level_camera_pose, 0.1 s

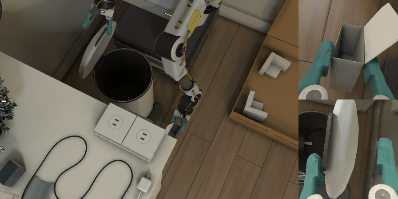R -201 939 619, -35 82 -46, -94 -33 12, 72. L 94 1423 411, -31 80 -52, -88 -3 47, 38. Camera 1546, -2 93 35, 100 2 0
R450735405465582454406467512072 L524856353469580448412497547038

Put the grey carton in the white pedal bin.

L523856348470580448413499549029
